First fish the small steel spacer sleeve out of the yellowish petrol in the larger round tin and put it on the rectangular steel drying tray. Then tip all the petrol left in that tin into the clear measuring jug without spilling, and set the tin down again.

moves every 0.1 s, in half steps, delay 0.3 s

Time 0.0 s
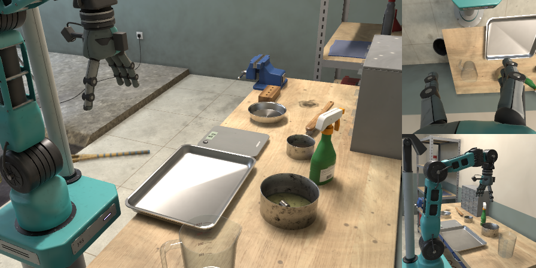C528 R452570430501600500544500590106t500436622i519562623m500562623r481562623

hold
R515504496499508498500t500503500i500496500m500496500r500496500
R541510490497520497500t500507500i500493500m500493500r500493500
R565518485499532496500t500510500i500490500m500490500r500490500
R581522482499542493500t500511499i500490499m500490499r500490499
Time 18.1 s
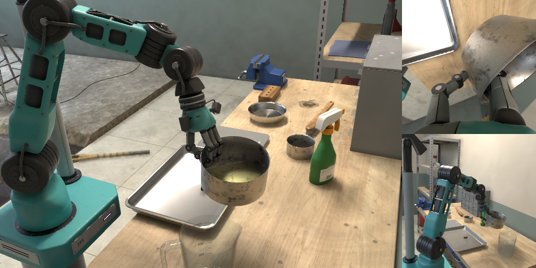C528 R498621446520595474580469448000t500492619i519508622m500505621r481510622

R496484470531514475500
R496486470531512472500
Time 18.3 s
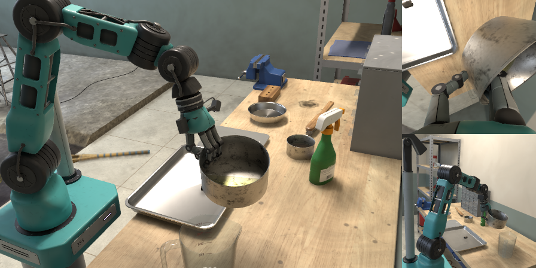C528 R498619443525595482576469443000t500492619i519508622m500505621r481509622

R496486473531512472500t500517491i500493497m500489493r500486493
R498486476531512475500
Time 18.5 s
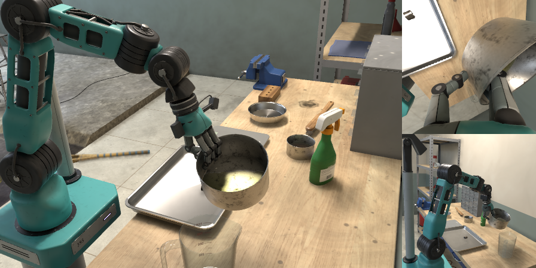C528 R498618440533594491571470436000t500492619i519508622m500505621r481509622

R501488479531512477500
R503490485526510481500i500491497r500488495
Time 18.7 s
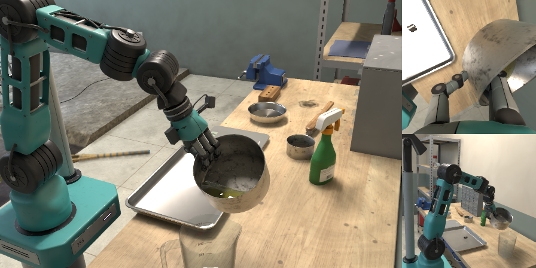C528 R498617438539592498566470431000t500492619i519509622m500505621r481509622

R505492491521510485500
R505494493518508488500
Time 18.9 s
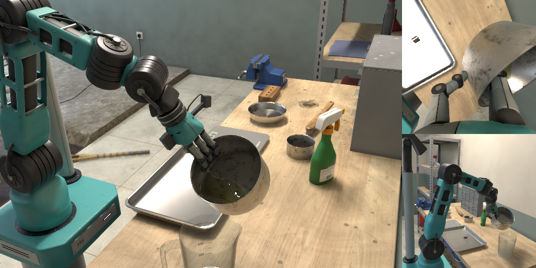C528 R498615435550586509559474423000t500492620i519509623m500505621r481508621

R503496495515506490500
R503494495512506490500i500490495r500489495
